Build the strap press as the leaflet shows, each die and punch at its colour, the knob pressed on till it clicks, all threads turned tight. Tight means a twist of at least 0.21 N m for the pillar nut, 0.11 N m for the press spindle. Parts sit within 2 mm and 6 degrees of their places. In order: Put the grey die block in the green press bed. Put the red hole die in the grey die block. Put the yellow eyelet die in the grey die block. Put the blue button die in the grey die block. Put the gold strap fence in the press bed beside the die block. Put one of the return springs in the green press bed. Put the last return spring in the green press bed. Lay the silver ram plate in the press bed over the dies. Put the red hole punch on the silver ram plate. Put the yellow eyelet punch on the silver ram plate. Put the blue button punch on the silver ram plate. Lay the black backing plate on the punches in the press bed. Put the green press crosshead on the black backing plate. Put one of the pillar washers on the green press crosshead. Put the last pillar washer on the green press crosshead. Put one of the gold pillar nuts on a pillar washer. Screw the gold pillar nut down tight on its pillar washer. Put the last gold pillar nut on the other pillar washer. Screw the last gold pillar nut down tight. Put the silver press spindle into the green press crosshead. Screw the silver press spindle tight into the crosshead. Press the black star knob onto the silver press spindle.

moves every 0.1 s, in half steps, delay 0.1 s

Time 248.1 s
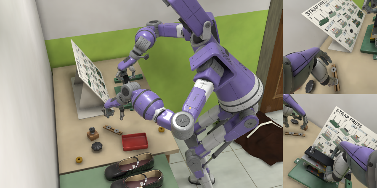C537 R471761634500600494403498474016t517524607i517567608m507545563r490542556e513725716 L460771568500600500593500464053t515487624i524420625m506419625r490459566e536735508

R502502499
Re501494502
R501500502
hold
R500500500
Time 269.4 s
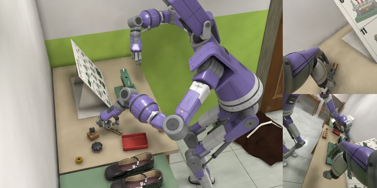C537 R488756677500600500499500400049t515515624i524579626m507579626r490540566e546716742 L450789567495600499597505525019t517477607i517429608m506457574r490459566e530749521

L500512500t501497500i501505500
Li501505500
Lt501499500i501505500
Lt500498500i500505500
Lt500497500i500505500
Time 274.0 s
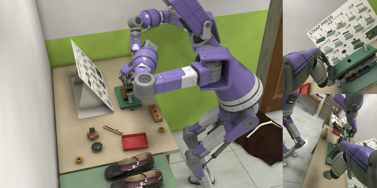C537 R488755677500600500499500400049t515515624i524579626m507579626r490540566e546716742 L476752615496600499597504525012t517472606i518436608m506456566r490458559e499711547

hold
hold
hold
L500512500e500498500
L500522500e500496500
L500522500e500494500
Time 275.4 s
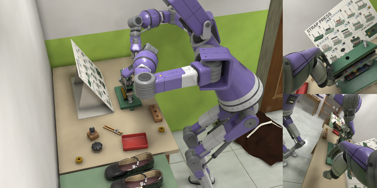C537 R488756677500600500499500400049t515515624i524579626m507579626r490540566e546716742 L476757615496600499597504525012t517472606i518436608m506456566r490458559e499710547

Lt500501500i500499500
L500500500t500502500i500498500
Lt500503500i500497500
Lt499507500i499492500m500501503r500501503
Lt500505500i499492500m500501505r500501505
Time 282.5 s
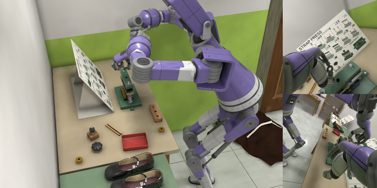C537 R488755677500600500499500400049t515515624i524579626m507579626r490540566e546715742 L466745635496600499600504508010t518471607i518437608m506455563r490458556e496699559

L505520577503514501500e494512560
L503524544
L501516518
L500508504500502500500
hold
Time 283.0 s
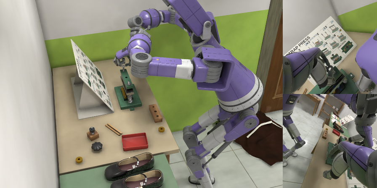C537 R488756677500600500499500400049t515515624i524579626m507579626r490540566e546715742 L467750649495600500600505500010t518471607i518437608m506455563r490458556e495701573

hold
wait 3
L500504500501500502500
L500508500502500504500
L500510500
L500510500
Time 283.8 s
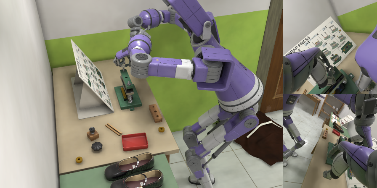C537 R488756677500600500499500400049t515515624i524579626m507579626r490540566e546715742 L467750649494600501600506499010t518471607i518437608m506455563r490458556e494701573

L500508500
L502508499
hold
L500504500
hold
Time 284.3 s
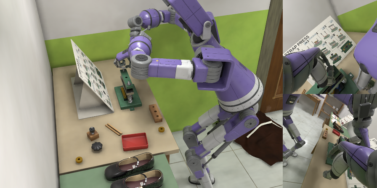C537 R488756677500600500499500400049t515515624i524579626m507579626r490540566e546715742 L467752649494600501600506499010t518471607i518437608m506455563r490458556e494702573

hold
hold
L500512500t498496497r500499500
L500524500
L500524500
L500516500
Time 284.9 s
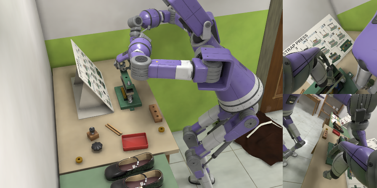C537 R488756677500600500499500400049t515515624i524579626m507579626r490540566e546715742 L467756649494600501600506499010t517471607i518437608m506455563r490457556e494705573

hold
L500504500
hold
hold
hold
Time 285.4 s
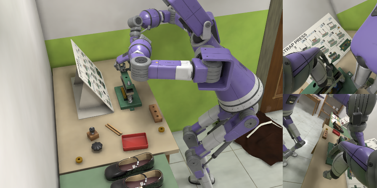C537 R488756677500600500499500400049t515515624i524579626m507579626r490540566e546715742 L467757649494600501600506499010t517471607i518436608m506455563r490457556e494705573

Lt500498499i501504498
Lt500500501i500501500
Lt500501500i500499500
Lt500502500i500498500
Lt500504501i500497500
Lt499504501i499496500
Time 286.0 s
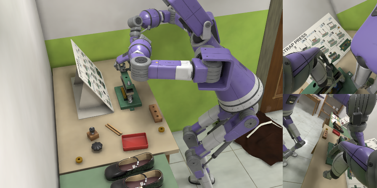C537 R488756677500600500499500400049t515515624i524579626m507579626r490540566e546715742 L467757649494600501600506499012t517472606i518435609m506455563r490457556e494705573

Lt499510502i499492500m500501504r500502504
Lt499510500i499493499m500500506r500501505
Lt500510500m500500506r500501505
Li500499499m500500506r500501505
Lt501499500m500501505r500501505
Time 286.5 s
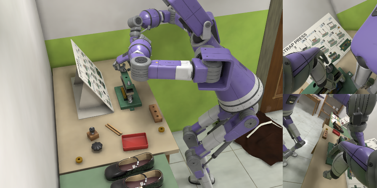C537 R488756677500600500499500400049t515515624i524579626m507579626r490540566e546715742 L467757649494600501600506499027t516483607i516427608m506456569r490458561e494705573

Lt501496500r500501504
L499492498m500500503
L497478495
L498476492
L500486496
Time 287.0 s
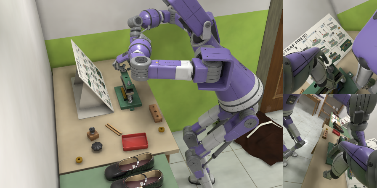C537 R488756677500600500499500400049t515515624i524579626m507579626r490540566e546715742 L467754649494600501600506499024t517480607i517427607m506457574r490460566e494704572

hold
hold
hold
Lt500500501i500499503
Lt501504508i500492511m499499511
Lt502514515i501480516m498486534
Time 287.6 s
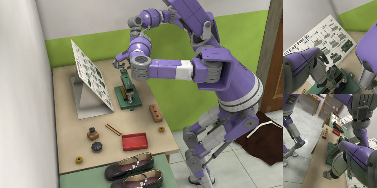C537 R488756677500600500499500400049t515515624i524579626m507579626r490540566e546715742 L467753648494600501600506499024t517480608i516426609m506457575r490460566e494704572

Lt501526515i505473513m499463547
Lt500527509i507478506m501443538
Lt497518502m502456518
Li503496499m502473502
Lt498503499m500488499
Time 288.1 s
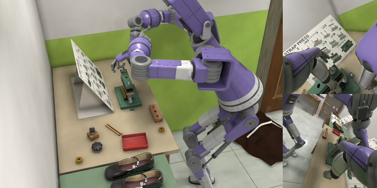C537 R488756677500600500499500400049t515515624i524579626m507579626r490540566e546715742 L467753648494600501600506499096t517510624i523395625m506403626r490460566e494704572

Lm500493499
Lt499501500
hold
L498486496t499494501i500510501m500506500e502482499
L495462487498498501500t500489501i500516501m500512500e503470489
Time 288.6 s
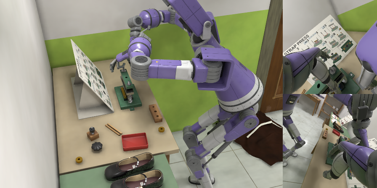C537 R488755677500600500499500400049t515515624i524579626m507579626r490540566e546715742 L467753648494600501600506499096t515512623i523397624m506395625r490460566e494702572

L488444465t500486501i500515501m500512500
L480440438499496498500t500488501i500513500m500512500
L472448415501494497500i500513500m500512500
L469458401501494497500t500496498m500512500
L466472395499496498500t500492499m500511500e524490410
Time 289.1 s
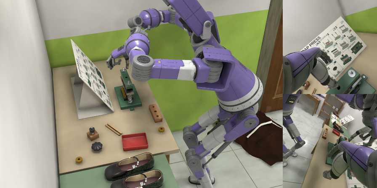C537 R488756677500600500499500400049t515515624i524579626m507579626r490540566e546715742 L461739631495600500600505503063t515496625i523420625m506415625r490460566e497696556

L464482392499494498500t500489500m500505500e530492411
L465490394499494498500t500498500i500501500m500501500e532500417
L465494394499494498500t500495500i500504500m500503500r500500499e533510423
L466496395500494500500i500501500m500502500r500500501e538506427
L464504392500494500500i500501500r500501500
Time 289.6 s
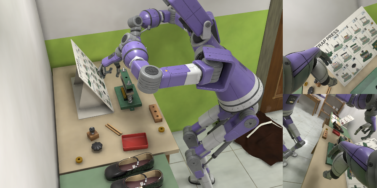C537 R488755677500600500499500400049t515515624i524579626m507579626r490540566e546715742 L452736602496600500600504508048t515486624i523424625m506422625r490460565e506697534

L464508392499494498500t500492500i500502500m500504500r500500499
L465508394499494498500t500499500i500499500m500499500r499500500
L466512395499494498500m500499500r500500501
L466516391500494500500r500500501e539512454
L465520394500494500500e539508459
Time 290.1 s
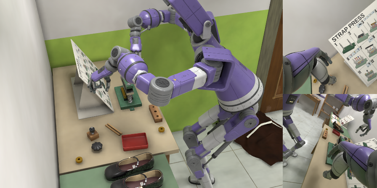C537 R488756677500600500499500400049t515515624i524579626m507579626r490540566e546715742 L442739574497600500599503513046t515484624i523423625m506422625r490460566e516701519

L465522394500494500500
L466524395500494500500
L468528399500494500500
L467534397499494498500
L467536397499494498500
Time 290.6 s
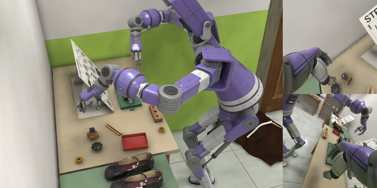C537 R488755677500600500499500400049t515515624i524579626m507579626r490540566e546715742 L433746546499600500598501518047t515484624i523423625m506422625r490460566e523705512

L467542397500494500500e510514493
L468546403500494500500e505512497
L469554408500494500500
L471566413500494500500
L476572426
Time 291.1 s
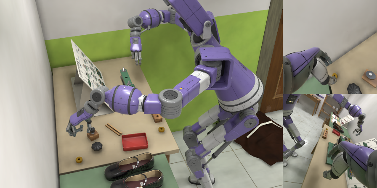C537 R488756677500600500499500400049t515515624i524579626m507579626r490540566e546715742 L425757523500600500597500523047t515484624i523423625m506422625r490460566e523709512

L481578444498496501500
L486570466
L492550486
L498530496
L500512500
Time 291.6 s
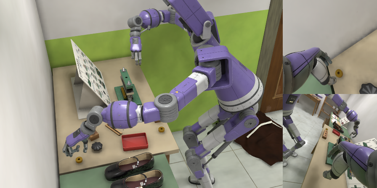C537 R488756677500600500499500400049t515515624i524579626m507579626r490540566e546715742 L422775512500600499597500525047t515484624i523423625m506422625r490460566e520717515

hold
hold
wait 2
L498524508502500499500
L494548514
L496550514e492514511
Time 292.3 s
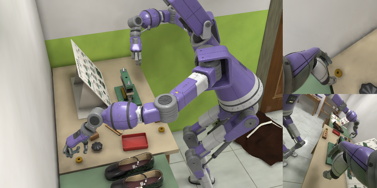C537 R488755677500600500499500400049t515515624i524579626m507579626r490540566e546715742 L422778513500600500597500525047t515484624i523423625m506422625r490460566e519719517

L498536505t500497500i500502500m500503500
L500526500t500495500i500504500m500505500
L502524499t500495500i500504500m500505500
L500516500t500496500i500504500m500505500
Lt500496500i500504500m500505500
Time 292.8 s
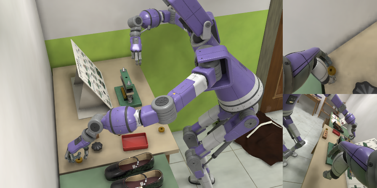C537 R488755677500600500499500400049t515515624i524579626m507579626r490540566e546715742 L421787514500600500597500525038t515480624i523426625m506427625r490460566e518722518

Lt500496500i500504500m500505500
Lt500496500i500504500m500505500
Lt500496500i500504500m500505500
Lt500496500i500504500m500505500
Lt500501500i500504500m500500499
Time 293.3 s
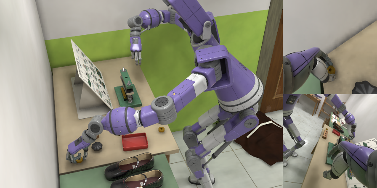C537 R488756677500600500499500400049t515515624i524579626m507579626r490540566e546715742 L421787514500600500597500525028t515475624i523432625m506433626r490460566e518722518

Li500504500m500499499
Lt500498499i500499500m500501499
Lt501490498i500501499m500505499r500500499
L500498500t501487498i500503499m500506499r500500497
L500488500t500491498m500505499
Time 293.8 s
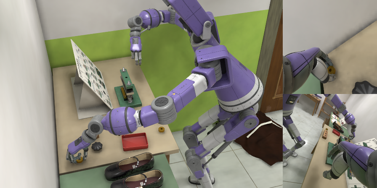C537 R488756677500600500499500400049t515515624i524579626m507579626r490540566e546715742 L421787514500600500597500525027t515475624i524434625m506434625r490460566e518722518

L502472504m500506498r500500497
L508448514t500491498i499505499m500507498r500500497
L514428526t500488497m500508497
L523420547t500486497i499505499m500508497r500500497
L533426562t501484496i499506498m499509496r500499497
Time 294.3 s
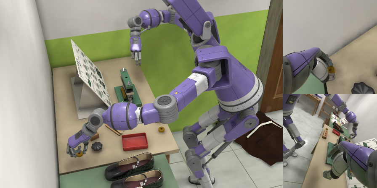C537 R488756677500600500499500400049t515515624i524579626m507579626r490540566e546715742 L423775518500600500597500525024t516474624i524435625m506434625r490460561e522716513

L540434574t501483496i499507498e521466480
L543444579m499510496r500499497e519470485
L544452585r500499498e511478492
L546456589
L549464592
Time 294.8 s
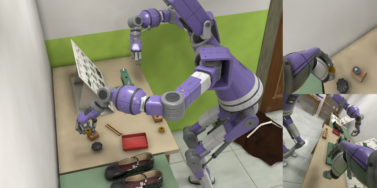C537 R488756677500600500499500400049t515515624i524579626m507579626r490540566e546715742 L434759538499600500597501525023t516473624i524436625m505435625r490458557e526709510

L548462593t500484495r500499499
L548468593
L549470594e481482515
L549472594e475482520
L549474594e466484530
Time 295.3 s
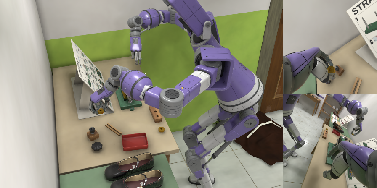C537 R488756677500600500499500400049t515515624i524579626m507579626r490540566e546715742 L446751560499600500597501525023t516473624i524436625m505435625r490457556e524706512

L549478596e461484537
L549480596e457482543
L549480594e456480549
L551484595e454484554
L551486595e454482561
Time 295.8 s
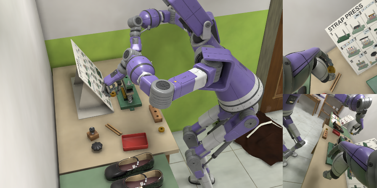C537 R488756677500600500499500400049t515515624i524579626m507579626r490540566e546715742 L461744587499600500597501525023t516473624i524436625m505435625r490457556e511701524

L549490594
L549494594t499484495
Re501500502 L546500589e460478578
L537508569e475470563
L525512546e484482543
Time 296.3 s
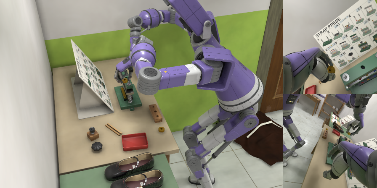C537 R488756677500600500499500400049t515515624i524579626m507579626r490540566e546715742 L474743612500600500597500525023t515473624i524436625m505435625r490457556e501696543

L513510525
hold
hold
hold
hold
hold
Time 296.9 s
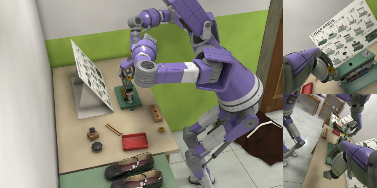C537 R488756677500600500499500400049t515515624i524579626m507579626r490540566e546715742 L476745616500600500597500525023t515473624i524436625m505435625r490457556e500695547

hold
L500504500
L498508501
L498510501
L498508501
L500508500
L500508500
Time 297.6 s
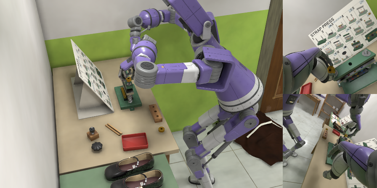C537 R488756677500600500499500400049t515515624i524579626m507579626r490540566e546715742 L476747616500600500597500525023t515473624i524436625m505435625r490457556e500697547

L500506500
hold
hold
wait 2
L500504500
L500508500
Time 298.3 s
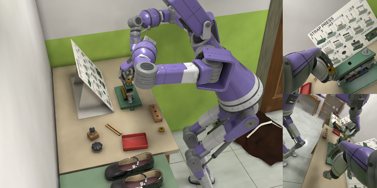C537 R488756677500600500499500400049t515515624i524579626m507579626r490540566e546715742 L476748616500600500597500525023t515473624i524436625m505435625r490457556e500697547

L500510500t499484496m501511496
L500510500500508500500
L502506499500544500500
L502502499500582500500e533506423
L502500499500602500500
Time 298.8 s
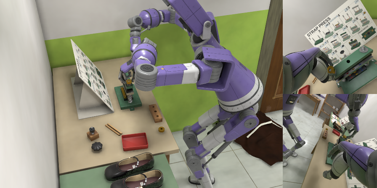C537 R488756677500600500499500400049t515515624i524579626m507579626r490540566e546715742 L476750616500600500600500503023t514474624i524437625m507435625r490457556e503699539

L501500497500606500500
L499500498500602500500e542512434
L499500498502600499500
L499500498502598499500
L499500498502594499500
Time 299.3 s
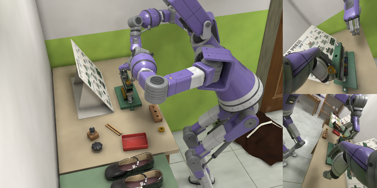C537 R488755677500600500499500400049t515515624i524579626m507579626r490540566e546714742 L476750616500600499569499427023t515474624i524437625m507435625r490457556e511702525

L497500499502592499500
L497500499502596499500
L497500499502598499500
L497500499500604500500e459520563
L497500499500608500500
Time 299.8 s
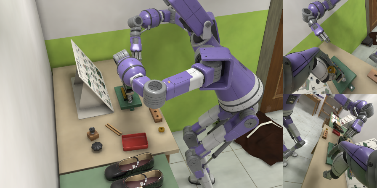C537 R488755677500600500499500400049t515515624i524579626m507579626r490540566e546714742 L477750616500600500479500402023t516473624i524436625m507435625r490457556e505710533

L498500501500608500500
L498500501500608500500e458496595
L496500502500608500500
L497500504498608501500e472478599
L499500503498606501500e482448589
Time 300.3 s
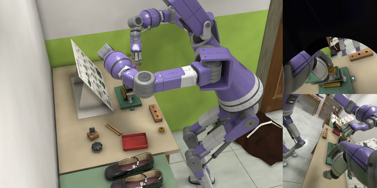C537 R488756677500600500499500400049t515515624i524579626m507579626r490540566e546715742 L476750616500600501407500464023t517473624i524436625m507435625r490457556e496709556

Re500506500 L499500503497590499500e493440572
L499500503497552499500
hold
hold
hold
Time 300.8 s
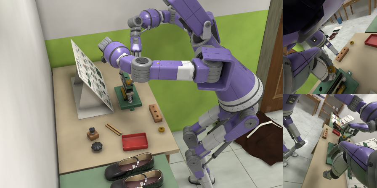C537 R488756677500600500499500400049t515515624i524579626m507579626r490540566e546715742 L476750616500600500401500515023t517473624i524436625m507435625r490457556e495702566

Lt498491498i499503499m499507497
Lt500498500i500501500m500501500e500488504
Lt500501500i500499500m500499500
Lt500501500i500498500m500498500
Lt499502500i500498500m500498500
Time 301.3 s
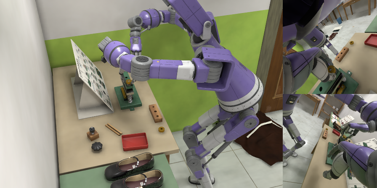C537 R488756677500600500499500400049t515515624i524579626m507579626r490540566e546715742 L476750616500600500401500515027t517475625i524434625m507433625r490457556e495700566

Lt499503500i500498500m500498500
Lt499506500i500494500m500494500r500501503
Lt499505500i499493500r500502506
Lt499503500r500502508
Li500498500
Lt499500500r500501504
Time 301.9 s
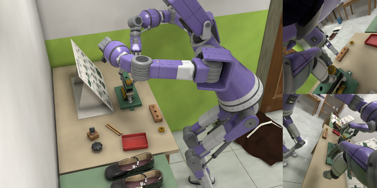C537 R488756677500600500499500400049t515515624i524579626m507579626r490540566e546715742 L476750616500600500401500515039t516480625i524426625m507426625r490459563e495700566

Le502492499
L500500500500484500500r500500502
L500500500500440500500e505496459
L499500498500402500500
L498500496500388500500
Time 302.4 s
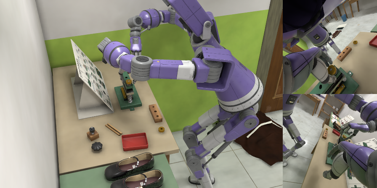C537 R488756678500600500499500400049t515515624i524579626m507579626r490540566e546716742 L476750616500600499401500487040t515481625i524426625m507426625r490460566e496699558

L499500498502386499500
L500498500503386501500e540488397
L500498500503386501500
L502498499502388499500e551464418
L502500499502390499500
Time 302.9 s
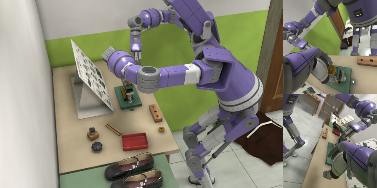C537 R488755677500600500499500400049t515515624i524579626m507579626r490540566e546715742 L476751616500600499461499408040t515480625i524426625m507426625r490460566e506696534

L500498500503402501500
L501498502503414501500e535436481
L501500502501422502500
L503500501500430500500e519446506
L503500501502434499500e505484504
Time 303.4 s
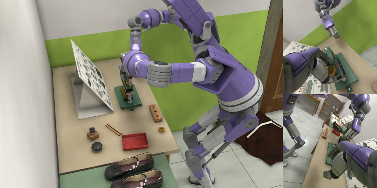C537 R488755677500600500499500400049t515515624i524579626m507579626r490540566e546716742 L476751616500600499542499409040t515480625i524426625m507426625r490460566e514680529

L502500499500430500500e492514502
L500500500500420500500e479534507
L498500501501406502500e466532530
L496500502501394502500
L498500501500388500500e457482589
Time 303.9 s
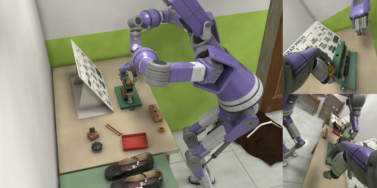C537 R488755677500600500499500400049t515515624i524579626m507579626r490540566e546715742 L477751616501600500592500462040t515480625i524426625m507426625r490460566e508684535

L498500501498388501500
L500500500497386499500t500498500i500501500m499502500e464482610
L500502500497388499500t500494500i500505500m499505500
L500500500497390499500
L503500501497422499500t500495500i500505500m500505500e485506565
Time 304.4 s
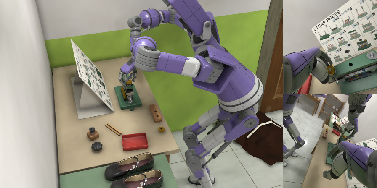C537 R488755677500600500499500400049t515515624i524579626m507579626r490540566e545716742 L476751616500600501581500559033t515477625i524429625m506429625r490460566e500682560

L503500501497466499500t500495500i500505500m500505500
Lt500495500i500505500m500501500
L502502499499502498500t500500499i500505500
L500502500499538498500t500495498i499502499m500503498
L500502500500582500500t500489497i498504499m500507498r500500497e514494438
